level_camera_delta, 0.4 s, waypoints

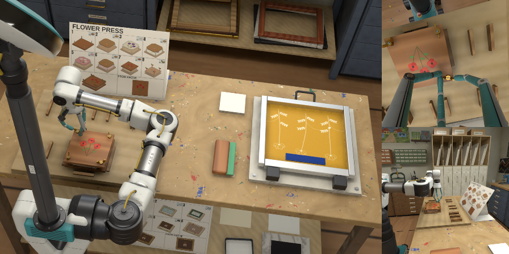R -354 1613 1241, -1 100 0, -63 0 78, 27, tips 0 -16 199, 10 28 200, -9 -11 195. Base. Camera 1695, 4 78 62, 100 -6 0

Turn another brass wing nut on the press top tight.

R501476498500441500493t500501500i501485499m495518504 B500500500
